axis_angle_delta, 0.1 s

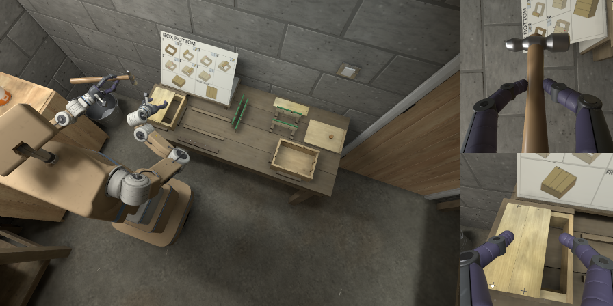R 500 -54 169, 75 11 -65, 14 -99 0, 59, tips 0 -38 146, 0 38 146. L 500 149 267, 90 -43 0, 0 0 -100, 15, tips 0 15 145, 0 -17 146. Base. Camera -14 -662 1385, 29 12 -95, 35 -94 -1

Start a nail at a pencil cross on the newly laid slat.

right position: 0.0 0.0 -2.4; rotation: 0.64 0.44 0.63 0.1; gripper: 5.8; thumb: 0.0 0.0 0.0; index: 0.0 0.0 0.0
left position: 0.1 0.0 -2.2; rotation: -0.92 -0.35 0.15 0.4; gripper: 0.1; thumb: 0.0 -2.6 -1.4; index: 0.0 3.8 -2.3
base: 0.0 0.0 0.0
